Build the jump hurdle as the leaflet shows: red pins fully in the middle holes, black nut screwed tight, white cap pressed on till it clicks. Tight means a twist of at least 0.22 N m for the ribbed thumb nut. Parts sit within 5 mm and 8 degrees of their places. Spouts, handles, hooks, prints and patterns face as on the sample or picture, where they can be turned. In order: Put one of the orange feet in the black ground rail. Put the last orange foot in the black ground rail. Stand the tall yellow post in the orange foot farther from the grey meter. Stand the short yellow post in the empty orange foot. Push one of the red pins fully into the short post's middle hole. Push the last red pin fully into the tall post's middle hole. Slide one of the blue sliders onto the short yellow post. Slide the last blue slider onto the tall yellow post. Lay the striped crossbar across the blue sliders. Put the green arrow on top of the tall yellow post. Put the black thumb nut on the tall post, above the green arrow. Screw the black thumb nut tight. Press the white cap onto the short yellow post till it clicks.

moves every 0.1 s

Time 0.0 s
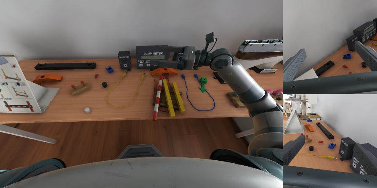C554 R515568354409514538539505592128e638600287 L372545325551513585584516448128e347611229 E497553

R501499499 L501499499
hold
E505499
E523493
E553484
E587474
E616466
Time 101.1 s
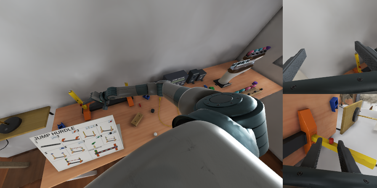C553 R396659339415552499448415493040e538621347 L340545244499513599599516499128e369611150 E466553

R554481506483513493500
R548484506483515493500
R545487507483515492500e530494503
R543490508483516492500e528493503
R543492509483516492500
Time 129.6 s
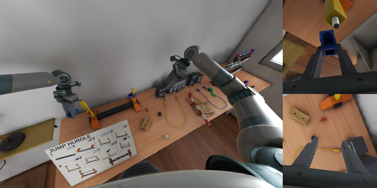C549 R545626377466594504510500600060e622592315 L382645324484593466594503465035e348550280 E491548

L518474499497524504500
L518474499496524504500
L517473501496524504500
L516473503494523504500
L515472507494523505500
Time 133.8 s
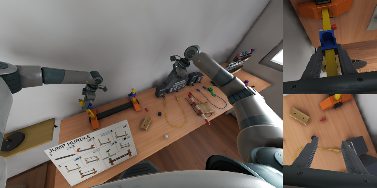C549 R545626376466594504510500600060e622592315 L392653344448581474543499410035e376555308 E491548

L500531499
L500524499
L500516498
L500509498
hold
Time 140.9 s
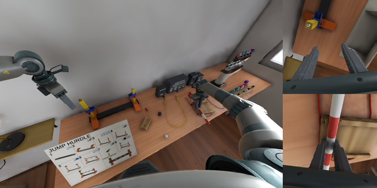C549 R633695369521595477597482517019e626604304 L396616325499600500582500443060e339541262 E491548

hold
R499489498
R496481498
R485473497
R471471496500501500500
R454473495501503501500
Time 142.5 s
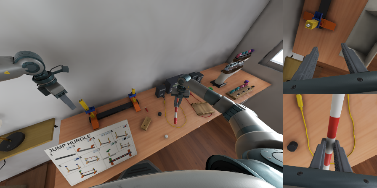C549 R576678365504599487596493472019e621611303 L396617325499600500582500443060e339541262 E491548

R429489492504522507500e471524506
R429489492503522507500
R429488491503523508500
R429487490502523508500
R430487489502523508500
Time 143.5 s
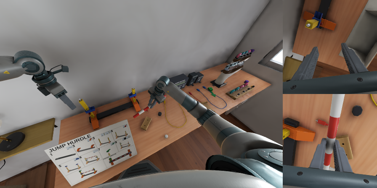C549 R514668357476597501556514418019e594629307 L396617325499600500582500443060e340541262 E491548

R432485483499514507500
R433484483499510505500
R433484482500506503500e454498518
R434484482e453492520
R434485484e449491519
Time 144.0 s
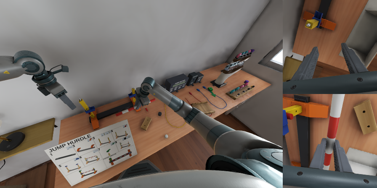C549 R486662351471596504542517411019e576630313 L396617325499600500582500443060e340541262 E491548

R434486487
R433486491
R433487498
R434489507
R438492520
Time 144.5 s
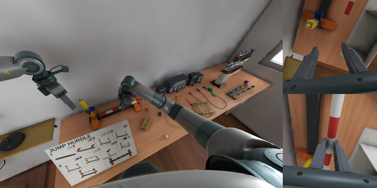C549 R457657348471596503543516411019e551626319 L396617325499600500582500443060e340541262 E491548

R444495531
R455498538
R466500539
R477501534
R485500526
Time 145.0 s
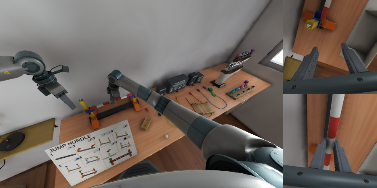C549 R439657362471596503543516411019e532616323 L396617325499600500582500443060e340541262 E491548

R492500516
R497499508
R500499503
hold
hold
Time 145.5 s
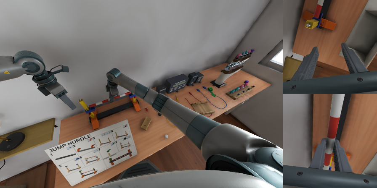C549 R436657367470595504542517411019e529613324 L396617325499600500582500443060e340541262 E491548

hold
hold
hold
R503499499
hold
R503499499
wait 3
R502501498
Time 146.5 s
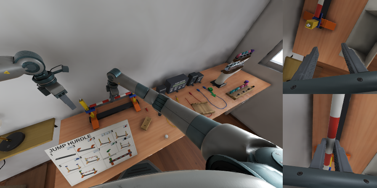C549 R437657367470595504542517411019e530614324 L396617325499600500582500443060e340541262 E491548

R503504498
R503507498
R502508498
R501510499
R501512499
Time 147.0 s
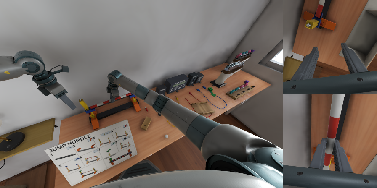C549 R437661367470595504542517411019e530615323 L396617325499600500582500443060e340541262 E491548

R501513499
R501511499
R502507499
hold
hold
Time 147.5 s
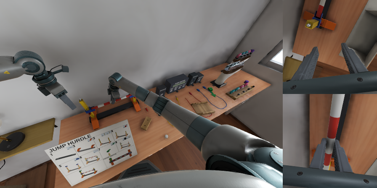C549 R437665367470595504542517411019e530617322 L396617325499600500582500443060e340541262 E491548

hold
hold
R501499499500500501525
hold
R501499499
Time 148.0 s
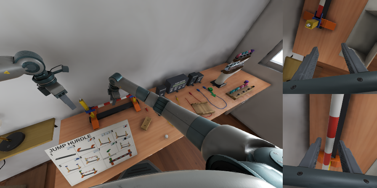C549 R437665367469595504542517411044e531617322 L396617325499600500582500443060e340541262 E491548

R501498499500500500500
hold
hold
R501499499
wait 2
R503490499
R504480499
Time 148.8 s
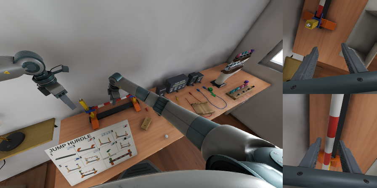C549 R437665367470595504542517411044e531617322 L396617325499600500582500443060e340541262 E491548

R506466500
R507459500
R508460500
R507467499
R505479499
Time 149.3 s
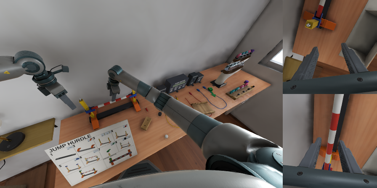C549 R439651367470595504542517411044e532612326 L396617325499600500582500443060e340541262 E491548

hold
hold
R501498499
hold
hold
B500497503
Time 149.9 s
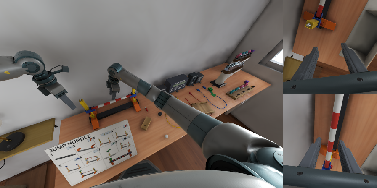C549 R440648367470595504542517411044e532611327 L396617325499600500582500443060e340541262 E491548

B501488513
B502474527
B504461541
B505451552
B506444559
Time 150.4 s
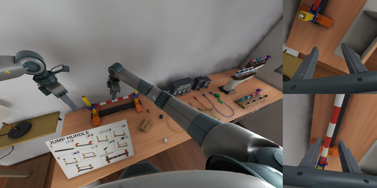C549 R441648367470595504542517411044e534611327 L397617325500600500582500443060e342541263 E491548

B507440564
B508439567
B507441565
B506445560
B505453552
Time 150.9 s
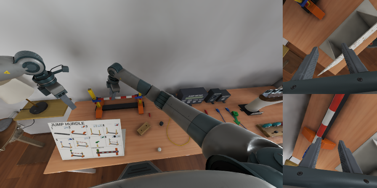C549 R439648367470595504542517411044e532611327 L396617325499600500582500443060e340541262 E491548

B504463541
B503474527
B501487513
hold
hold
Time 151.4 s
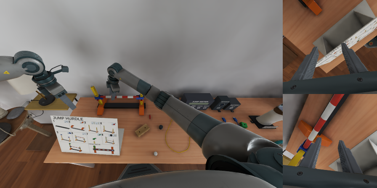C549 R439648367470595504542517411044e531611327 L396617325499600500582500443060e339541261 E491548

hold
hold
hold
hold
hold
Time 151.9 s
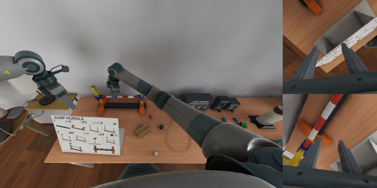C549 R440648367470595504542517411044e532611327 L396617325499600500582500443060e340541262 E491548

hold
hold
hold
hold
hold
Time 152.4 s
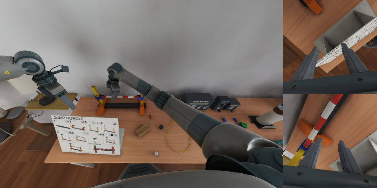C549 R440648367470595504542517411044e532611327 L396617325500600500582500443060e340541262 E491548

R512501498
R524502496
R541505494
R554507492
R564509491
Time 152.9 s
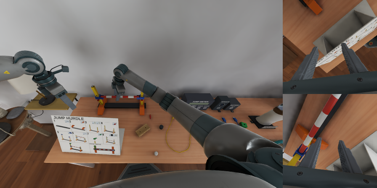C549 R451650366470595504542517411044e543615326 L397617325500600500582500443060e340541262 E491548

R568510490499501499500
R570509490498502498500
R570509490498503497500
R571510490497503496500e558504492
R571510490497504495500e560496494
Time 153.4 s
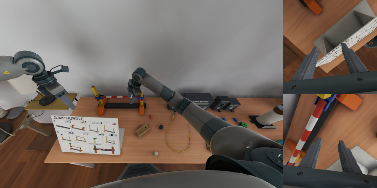C549 R476654362471596504540516410044e567622322 L396617325500600500582500443060e340541262 E491548

R572511490496505494500e558494493
R572511490496506493500e555493490
R572511490495507493500e556487491
R571511489495507492500e555485490
R572511489496508492500e552486487
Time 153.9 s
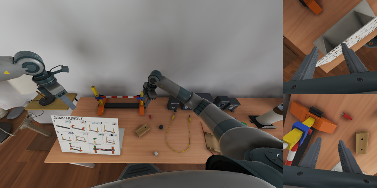C549 R508659358481598500533507406044e592618318 L396617325500600500582500443060e340541262 E491548

R572512488496508492500
R572512488496508492500
R571512488496508491500
R571513488496508491500
R571513488497508491500
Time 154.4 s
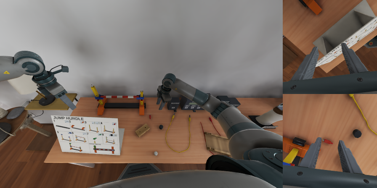C549 R537664353493600496522498402044e612614309 L396617325499600500582500443060e339541262 E491548

R571514488497508491500
R571513488497508491500
R571513488497508491500
R571513488498508491500
R570513487498508491500
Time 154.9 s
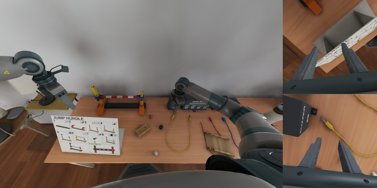C549 R566670349504600492510492401044e628609298 L396617325499600500582500443060e339541262 E491548

R570513487498508491500
R571513487498508491500
R571513488498508491500
R571513488499508490500
R570513488499508490500
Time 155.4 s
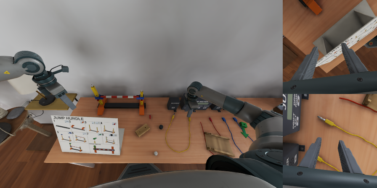C549 R596676344516598488497489401044e640601287 L396617325499600500582500443060e339541262 E491548

R570513488500508490500
R570512488500508490500
R570512488500507490500
R570512488500507490500
R570512487500507491500
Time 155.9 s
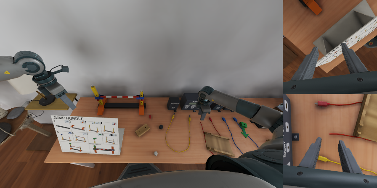C549 R622682339526595486485489402044e648594278 L396617325499600500582500443060e339541262 E491548

R571512487500508490500
R570511488501508490500
R570510488501507490523
R570507489501507490500
R571505489501507490500
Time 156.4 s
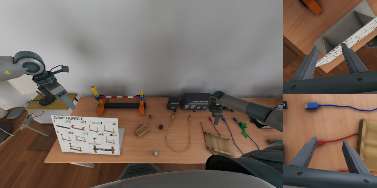C549 R651687335537591482473492404066e652590273 L396617325499600500582500443060e339541262 E491548

R571501491501506491500
R571498492501505491500
R571493493501505492500
R570489494502504493500
R570484496502504494500
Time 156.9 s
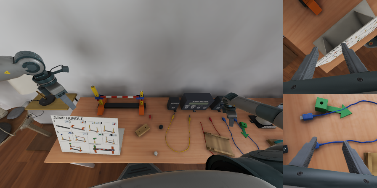C549 R684687331547586479464497407067e653587271 L396617325499600500582500443060e339541262 E491548

R568482497
R565484497501502497500
R559490497
R544500497
R528508497
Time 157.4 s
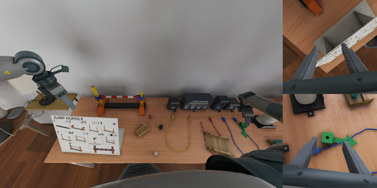C549 R708682330549584478461499408067e653586272 L396617325499600500582500443060e339541262 E491548

R513509498
hold
hold
R499499499500500499500
hold
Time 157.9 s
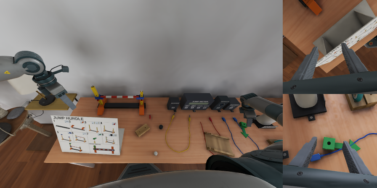C549 R713685330550584479461500408067e652589274 L396617325499600500582500443060e339541262 E491548

hold
hold
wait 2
R497498499
hold
R497498499
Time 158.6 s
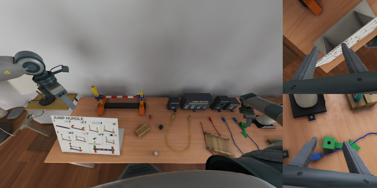C549 R713685330550584479461500408067e652589274 L396617325499600500582500443060e339541262 E491548

hold
hold
hold
R502507498
R504516497
R506524496
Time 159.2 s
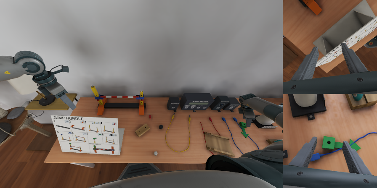C549 R713687330550584478461500408067e651590274 L396617325499600500582500443060e339541262 E491548

R507525497501499499500
R506522497
R505517497
R502511497
hold
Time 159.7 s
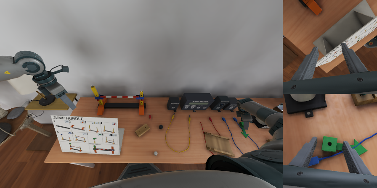C549 R716696328551584479461500408067e647597277 L396617325499600500582500443060e339541262 E491548

hold
R499499499500500500460
R499498499500500500460
R499498499500500500460
R500498499500500500490
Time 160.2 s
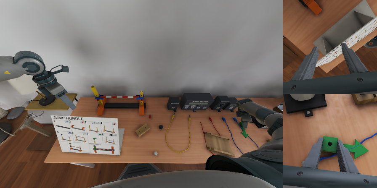C549 R716697328551584479462500408035e647598277 L396617325499600500582500443060e339541262 E491548

R500498499500500500490
R499498499500500500490
R499498499
hold
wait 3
R499489500
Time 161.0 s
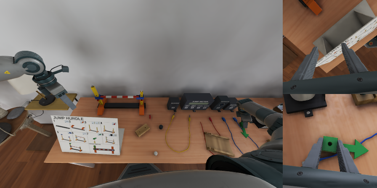C549 R716697328550584479462500408035e647598277 L396617325499600500582500443060e339541262 E491548

R496480500
R487471502
R475467504500499501500
R460465508499498502500
R448465511497496503500
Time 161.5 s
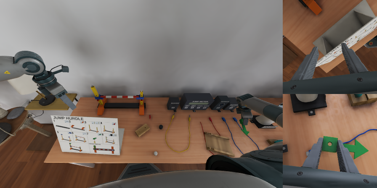C549 R707685331550584480463500407035e652589273 L396617325499600500582500443060e339541262 E491548

R439467513496493505500
R435469514495491506500
R433472514494488508500
R433474514492486510500
R434476513491483511500
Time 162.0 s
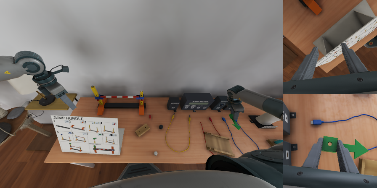C549 R681674337545587481479489403035e655582271 L396617325499600500582500443060e339541262 E491548

R436477513491482512500
R439479511492481512500
R442481510492480512500
R445482509492479512500
R446483509493479512500
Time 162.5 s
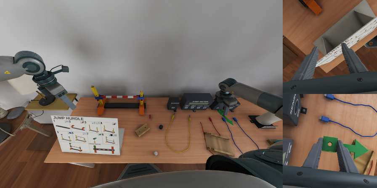C549 R656666342536592482510477403035e654581274 L396617325499600500582500443060e339541262 E491548

R447484509493479512500
R447484508494480512500
R447485507494479512500
R446485506495479512500
R446485506495479512500
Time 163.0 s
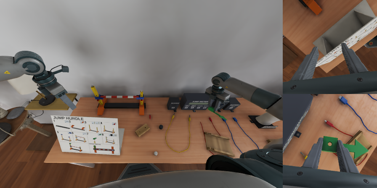C549 R635660346525595483542473413035e651583279 L396617325499600500582500443060e339541262 E491548

R446485506496479511500
R446485507496479511500
R446485507497478511500
R446485506497478512500
R446485506498478511500
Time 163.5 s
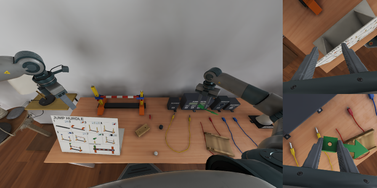C549 R612654349515598484571479433035e647587286 L396617325499600500582500443060e339541262 E491548

R446485506498478511500
R446485506499478511500e485503523
R446485506499478511500e486498524
R446485506500478511500e485498524
R447485506500478511500e483500525
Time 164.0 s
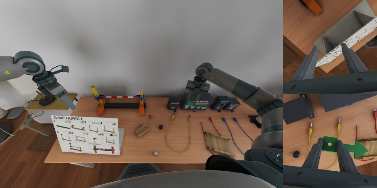C549 R592649352506599486589489456035e641588295 L396617325499600500582500443060e339541262 E491548

R447485506501478511500e483497525
R447485506501478511500e482498525
R446485507502478511500
R446485506502478510500
R446484506503478510500
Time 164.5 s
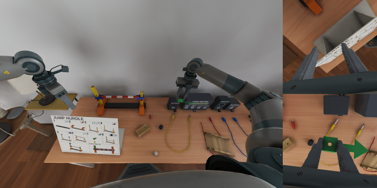C549 R568642355494599488599505490035e634588305 L396617325499600500582500443060e339541262 E491548

R447484506503478510500
R447484507504478510500
R447485506505478510500
R447485506505478510500
R447484506505478510500
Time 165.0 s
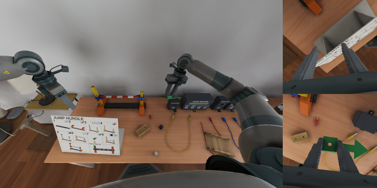C549 R548637358485598490597517519035e623591314 L396617325499600500582500443060e339541262 E491548

R446484506506478510500
R446485506506478510500
R447485507507478510500
R447485507507478510500
R447484507508479509500
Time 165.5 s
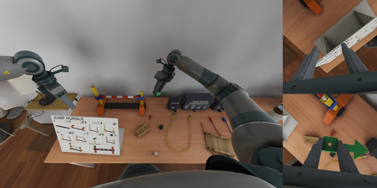C549 R523630362473596492580527553035e611593323 L396617325499600500582500443060e340541262 E491548

R447484506509479509500
R448484506509479509500
R448484506509479509500
R448484506510479509500
R447484506510479509500
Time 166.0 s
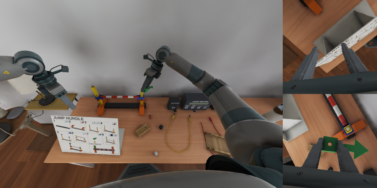C549 R501624365463593494556527578035e597593331 L396617325499600500582500443060e340541262 E491548

R447484506511479509500
R447483506511480509500
R446483507512480509500
R442483507512480508500
R438483508512481508500
